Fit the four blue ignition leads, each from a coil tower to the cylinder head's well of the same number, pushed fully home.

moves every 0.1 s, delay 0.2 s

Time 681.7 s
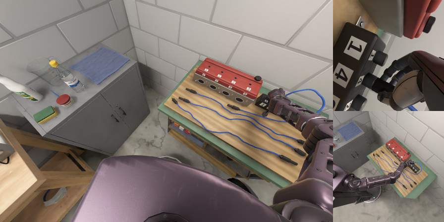C561 R660628340589545506489509599014t512527604i521553605m502553605r491536547l481535543e605569262 E515561

R501500499t503520493i499489497m501490496e502492500
R500499499t500507498i499496499m500496499
R499498499t499499500i499501500m499501500
R499497499t499497500i500503500m499503500
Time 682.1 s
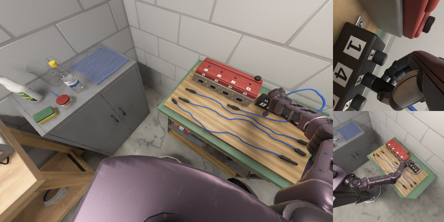C561 R659628339589545506488510599015t513526604i520554606m505554605r491536547l481535543e605566261 E515561

R497496498t499496500i500505500m499505500
R492494498t499492500i500507500m500507500r500499503l500499503
R487492499t500494500m501505500
R483488499i500501500m502502500r500499506l501498505
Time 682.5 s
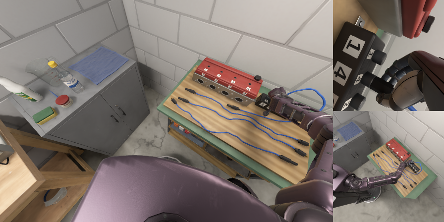C561 R658627339589546506489510599021t512524604i520558606m503557605r491536547l481535543e605565261 E515561

R481484498r500499503l500499502
R484484498l501498503
R488486499r500500502l501499502
R493492499
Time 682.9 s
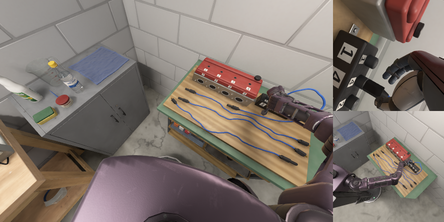C561 R652623338589546506488510599031t512518604i519561606m505561605r491534552l482533547e607561258 E515561

hold
Rr500500502l500500501
hold
hold
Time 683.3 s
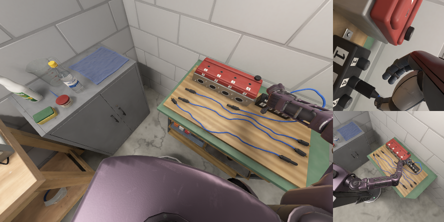C561 R649619338589546506488510599031t512518604i519561606m505561605r491534554l482532549e608559256 E515561

R496499499500500502500
R493499498501501504500
R488498496503502508500
R483498494505502511500
R477497492506503515500
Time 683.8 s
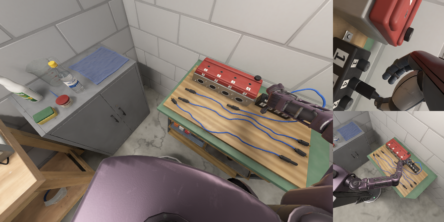C561 R648620338587549505489509599031t512518604i519561606m505561605r491534555l482532550e609558255 E515561

R474497491507504517500
R472497490507504519500
R471498490507504519500
R471498490507504519500
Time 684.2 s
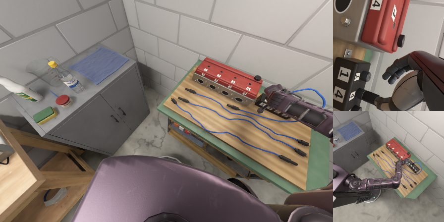C561 R639619335576565506493499600031t512518604i519561606m505561605r491534555l482532550e611557249 E515561

R471499492507504519500e504496487
R472501495508504520500e503497489
R472503498508504520500
R473505501507504519500
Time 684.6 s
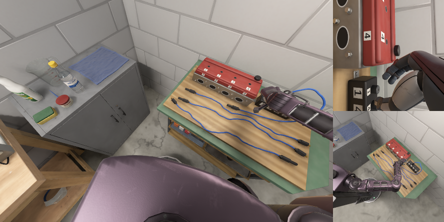C561 R628619332559580509499489599031t512518604i519561606m505561605r491534555l482532550e613556245 E515561

R473507504507504519500
R473508506507504519500
R473509507508504520500
R473510507508504520500
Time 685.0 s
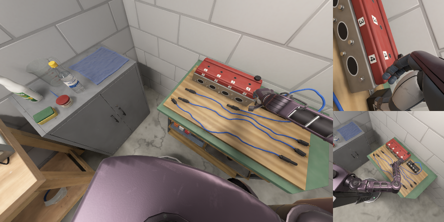C561 R616622332533593516510479597031t512518604i519561606m505561605r491534555l482532550e613558243 E515561

R474510507508504519500
R474509507507504519500
R473509506507504519500
R474510506507504519500
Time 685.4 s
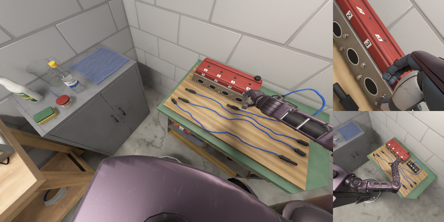C561 R606626335511596524521474594031t512518604i519561606m505561605r491534555l482532550e612561243 E515561

R475512506508504519500
R476515506508504519500
R478517505507504519500
R483517504506504516500
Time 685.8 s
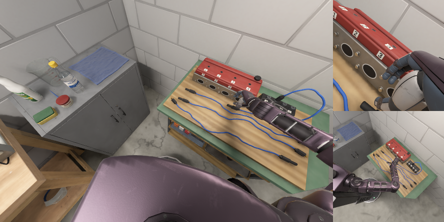C561 R594631338485593535535472590031t512518604i519561606m505561605r491534555l482532550e610571243 E515561

R487516503506503513500
R491512502504502509500
R494508501503501506500
R497503501502501503500
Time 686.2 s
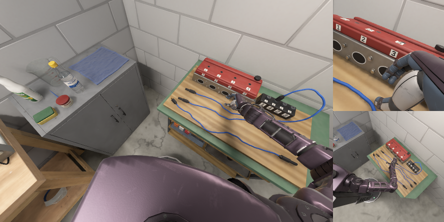C561 R588637340469585542544473586031t512518604i519561606m505561605r491534555l482532550e607578242 E515561

Re500500500
R499500499
R499500499500500500500
hold
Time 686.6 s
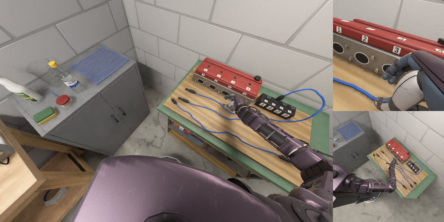C561 R586639341465582545547474584031t512518604i519561606m505561605r491534555l482532550e606581242 E515561

R499499500
B500496500
B499486500
B498472500
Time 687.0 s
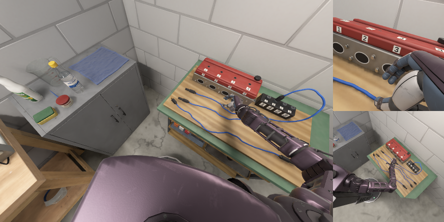C561 R586639340464582545547474584031t512518604i519561606m505561605r491534555l482532550e606581242 E515561

B497460499
B496454499
B496456499
B497464500
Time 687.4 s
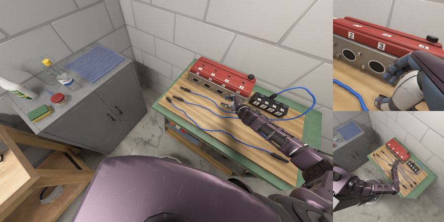C561 R587639340465582545547474584031t512518604i519561606m505561605r491534555l482532550e604581243 E515561

B499478500
hold
hold
hold
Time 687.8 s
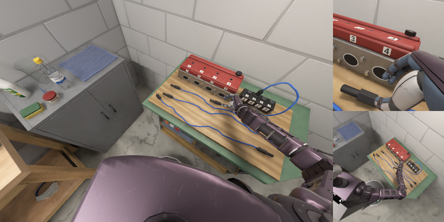C561 R585639341464582545547474584031t512518604i519561606m505561605r491534555l482532550e603581243 E515561

hold
hold
hold
hold
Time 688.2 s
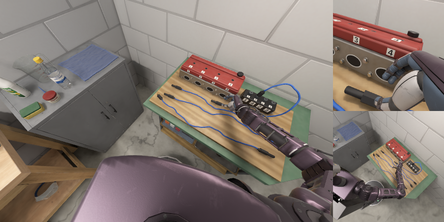C561 R586639340464582545547474585031t512518604i519561606m505561605r491534555l482532550e606581242 E515561

hold
E499500
E486497
E458491
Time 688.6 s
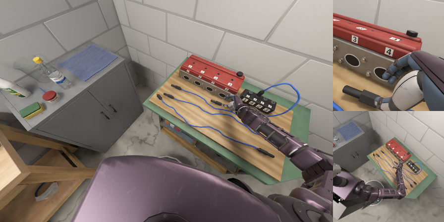C561 R586639340464582545547474585031t512518604i519561606m505561605r491534555l482532550e606581242 E515561

E424483
E394476
E380473
E384474
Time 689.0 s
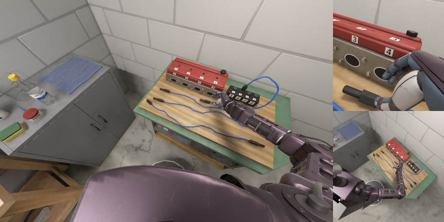C558 R557640358454582535524474593031t512518604i519561606m505561605r491534555l482532550e600582267 E501558

E408479
E443487
hold
hold
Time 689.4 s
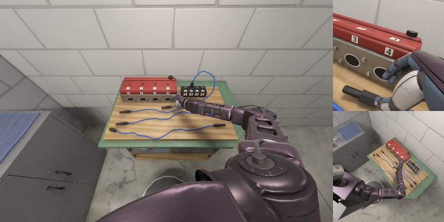C553 R503642368444582514486474596031t512518604i519561606m505561605r491534555l482532550e577584302 E478553

hold
hold
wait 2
R497502499500498501500
R494506498499496503500
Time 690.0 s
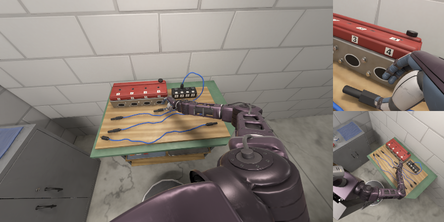C552 R494642368444582511480474594031t512518604i519561606m505561605r491534555l482532550e573584306 E475552

R491511498499495504500
R490514499499495505500
R492516499499496504500
R496515499
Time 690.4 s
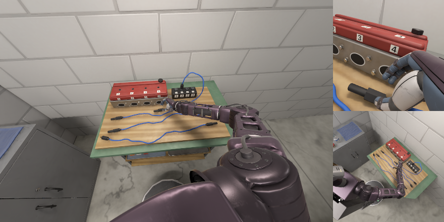C552 R492645368440580507476474594031t512518604i519561606m505561605r491534555l482532550e571586306 E475552

R498511498
R500507499t500504501i500494500m500495500
R499504498
R500503499t500504500i500494500m500495500
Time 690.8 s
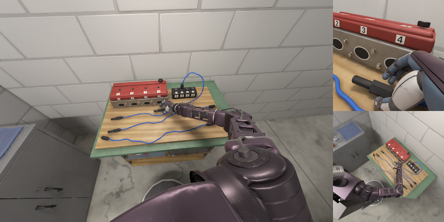C552 R490650368438578505475474593031t512518604i519561606m505561605r491534555l482532550e568592305 E475552

Rt499505500i500493500m500495500
Rt499505500i500494500m500495500
Rt498499500m500499500
Rt499507498i499495498m500496498
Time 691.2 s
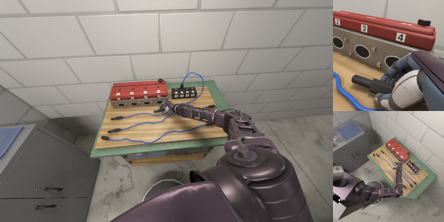C552 R490651368437578504475474593019t515523605i520553606m505555606r491534555l482532550e567593304 E475552

Rt499516494i499492496m500492496r500500497l501501498
R499501500t500523491i498489495m500489495
Rt500521492
R499499500t500521493i498488496r500500498l500500498
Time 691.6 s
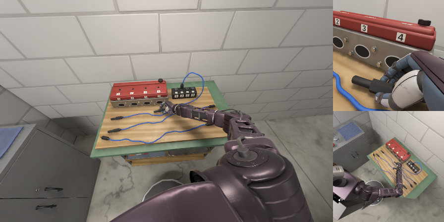C552 R490651367437578504475474593016t515524604i520552605m506554605r491534554l482533549e567593304 E475552

R500496500501500499500t499514496i499491497m499493497r500500498
R499491500502499497500r500500498l500500498
R498484500503498495500r500500498l501501498
R497479500505498492500t501515495r500500498
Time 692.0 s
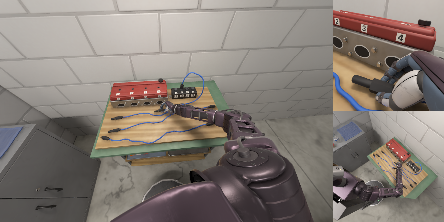C552 R490651368438579505474474593016t514524604i520552605m506554605r491534551l482533546e567592304 E475552

R497474501507497488500t501516495r500501498l500501498
R497471501509496486500t501518494i499490497m499491497r500501498
R498469502510496484500t501520493i499489496m499490496
R497470503511495483500t501521492i498488496r500501498l500501499
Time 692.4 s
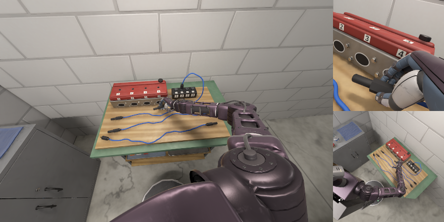C552 R490642368448585510468470590016t514524604i520552605m505554605r492534549l482534544e569584309 E475552

R497470503511495482500e496467515
R497471503511495482500r500501499
R497471503511496482500
R496473504510495482500
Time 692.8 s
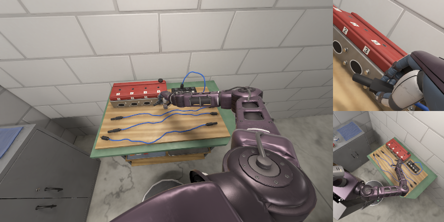C552 R489631370468593520455466583015t514525604i519552605m505553605r492536547l482535543e569572314 E475552

R495474505510495483500t500517494i499489496m500492496
R495476506511495483500t500515495i499490497m500493497
R495478506511496482500t500517494i499489496m500492496
R495479507511495482500t500520493i499488496m500491496
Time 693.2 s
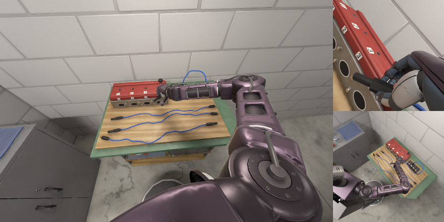C552 R489620373489594533442467574015t515525604i519552605m505553605r492536547l482535543e567562318 E475552

R496480507511495482500t500521492e486481508
R495481509511495482500e486484507
R495482511511496483500e484485507
R494486514511496483500
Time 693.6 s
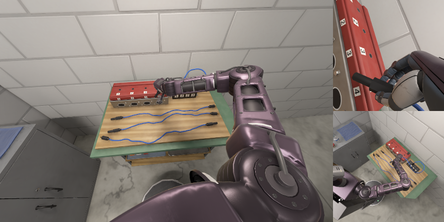C552 R488612376508588547430472565015t515525604i521552605m505553605r492536547l482535543e562555321 E475552

R494491518511495482500
R493495522511495482500
R492498526512495482500t499517494i498489496m500492497
R492501527511496484500t499514496i498490497m500494498
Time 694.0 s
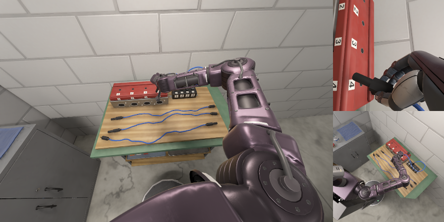C552 R487608384525576560420481557015t515525604i521552605m505553605r492536547l482535543e555551324 E475552

R493503527510496485500t499516495i498489496m500493497
R494505523508497487500t499519494i498488496m500491497
R495506519507497489500t500521492m500491496
R496507513505498493500
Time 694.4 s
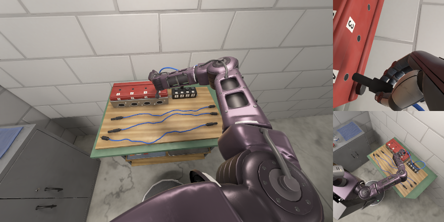C552 R484608395536559572414492550016t515524604i520552605m505553605r492536547l482535543e544552326 E475552

R497506507503499496500t499515495i498491497m499494497
R499504502e495502500
Rt498516495e498499500
Rt499518494i498489496m500493497
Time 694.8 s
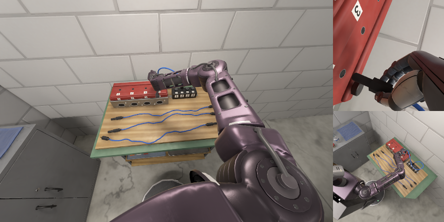C552 R483611401540552576412497548016t515524604i520552606m506553605r492536547l482535543e538555327 E475552

R499499499t499520493i498488496m500492497
Rt499521492
hold
hold
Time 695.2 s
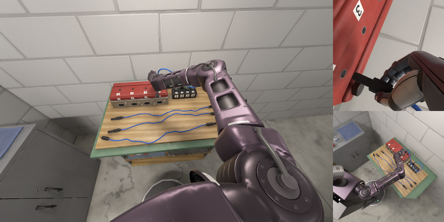C552 R483611401540552576412497548015t515524604i520552606m506553605r492536547l482535543e537555327 E475552

hold
hold
hold
hold
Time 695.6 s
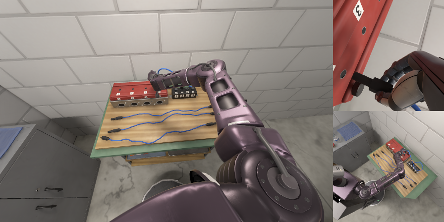C552 R483611401540552576412497548015t515525604i520552606m506553605r492536547l482535543e537555327 E475552

hold
hold
hold
hold
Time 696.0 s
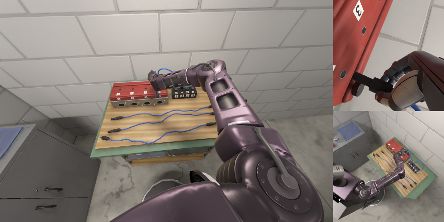C552 R483611401540552576412497548015t515525604i520552606m506553605r492536547l482535543e537555327 E475552

hold
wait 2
R500503498502499496500
R499507497503499492500
R499509497503499493500t498517495i498488496m499492497
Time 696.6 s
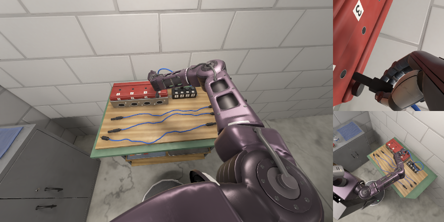C552 R483611401540552576412497548015t515525604i520552606m506553605r492536547l482535543e537555327 E475552

R498508498t498519493i498487495m499491496
R500508499t498520493
R500507499t499521492
R500506498
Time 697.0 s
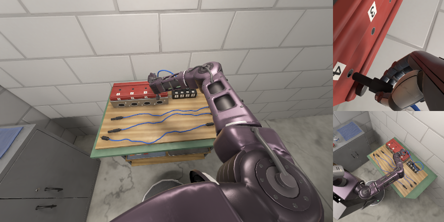C552 R483614401542546578412502547015t515524604i520552606m505553605r492536547l482535543e535557327 E475552

R499504498
R499503498
hold
hold
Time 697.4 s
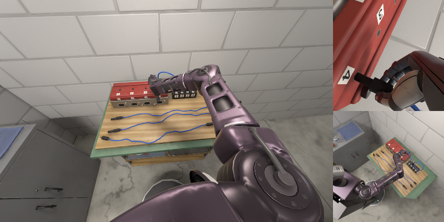C552 R483617401542546578412501547015t515524604i520552605m505553605r492536547l482535543e534559327 E475552

hold
R500499499t501530487i497483493m499487494
R500501499t501532485i497482492m499486493
R500503499t501533484i497480492m499484492
R499504499t501530486i497482492m500486493
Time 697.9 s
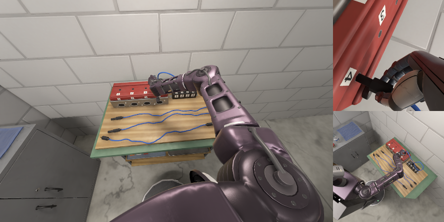C552 R483617401542546578412501547015t515525604i520552605m505553605r492536547l482535543e534559327 E475552

R500505499t501532485i495481492m501485493
R501506499t501535483
R501508499
R502512499t501535483m497486493
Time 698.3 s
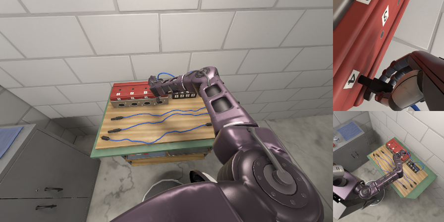C552 R483619401542546578412501547014t515524604i523550605m505552605r492536547l482535543e534561327 E475552

R503512499
R503512498
R503514499t503535483i491482492e494506500
R503516500
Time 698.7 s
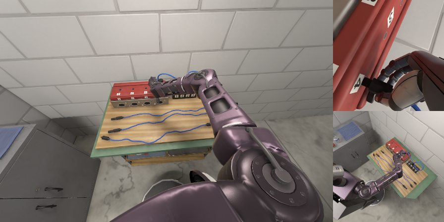C552 R483621402542546578412500547014t514523605i525549605m505552605r492536547l482535543e533563327 E475552

R503518500i492485494m500484492
R504520500
R503515501i494483492
R503512501
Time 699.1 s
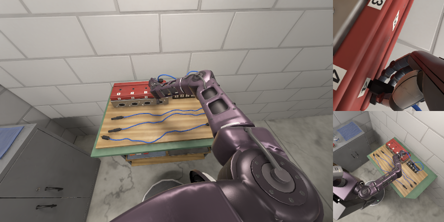C552 R483624402542546578412500547014t512523604i523549605m505551605r492536547l482535543e532564327 E475552

R503510502
R503509502499501499500
Ri500481492
hold
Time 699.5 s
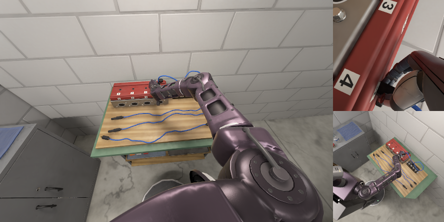C552 R483626402542546579412501547014t509524604i516550605m507551604r492536547l482535543e531566327 E475552

Ri498482493m497486493
R503509501t505532486i493486494m497487494
R503507501t505530488i494487495m498489495
R502502502t504516496i501492498m500494498
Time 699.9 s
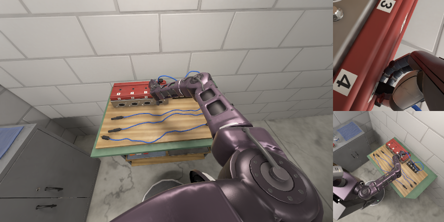C552 R483625402542545578412500548014t510523604i523549605m507550604r492536547l482535543e531566327 E475552

R502499500t501500500i502499500m501499500
R501498500t501498500i502501500m501501500
R501497500t501496499i502503499m501503499
R500497499t501492500i501511499m501509500r500500501l500500501
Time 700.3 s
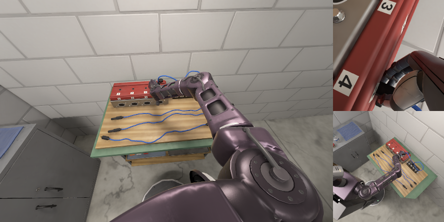C552 R483625401543546578412501547016t509523604i521550606m505552605r492536547l482535543e531565326 E475552

R500496497t502494500i500512499m500511500r500497503l500498504
R497495493t502498501i498509500m499506501r500498505l500499503
R494493489i497502500r500499503l501498504
R492490486t501502500r500500502l501499503
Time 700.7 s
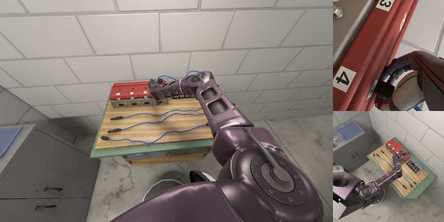C552 R483624400543546578412502548031t511516604i523559605m507559605r492535548l482535544e531564326 E475552

R491486484i499498500r500500502l501499503
R492484485
R494486488t500501500r500500502e500489502
R496490492r500500502l500500501
